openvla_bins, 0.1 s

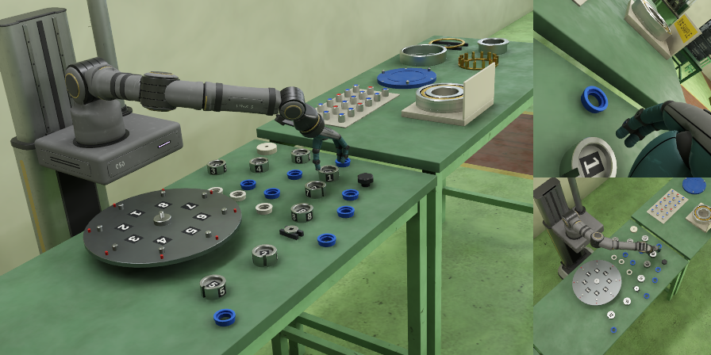R 160 -39 1853, 9 91 41, 85 -28 44, 59, tips 12 5 104, 20 76 105, 5 76 105. Base. Camera 783, -9 -91 -41

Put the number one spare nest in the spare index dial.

128 129 130 128 128 128 192 128 129 128 129 127 128 128 127 129 128 128 128
